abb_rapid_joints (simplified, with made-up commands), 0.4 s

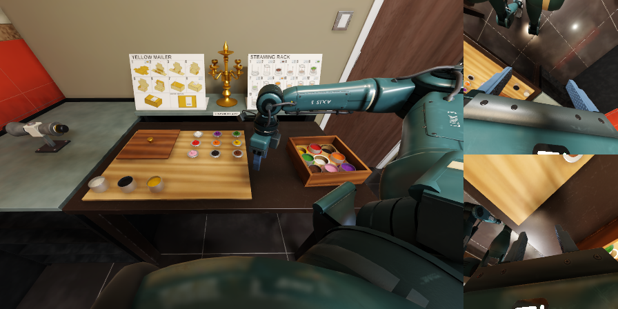R joints 116 70 -119 120 -85 82 16, 378 -311 123, 0 -1 -100, 53 -85 1, 57. L joints 4 136 40 113 150 -100 45, 263 235 419, 0 0 -100, 0 100 0, 110. Torso joints 331. Base. Head -30 42. Camera 102 -42 486, 64 -37 -67, -50 -87 0
T_ROB_R: MoveAbsJ [116.3,70.3,-119.4,120.4,-85.1,82.3,15.8], v10, fine, tool0;
T_ROB_R: g_MoveTo 56.5;
T_ROB_L: MoveAbsJ [4.0,136.0,39.8,113.4,150.2,-99.8,45.2], v10, fine, tool0;
T_ROB_L: g_MoveTo 110.0;
Set_torso [331.4];
Set_base [0.0,0.0,0.0];
Set_head [-30.0,42.0];

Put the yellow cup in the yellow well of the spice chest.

T_ROB_R: MoveAbsJ [112.3,47.5,-116.7,112.2,-79.7,75.4,58.4], v300, fine, tool0;
Set_base [-0.1,0.1,0.0];
Set_head [-29.8,41.9];
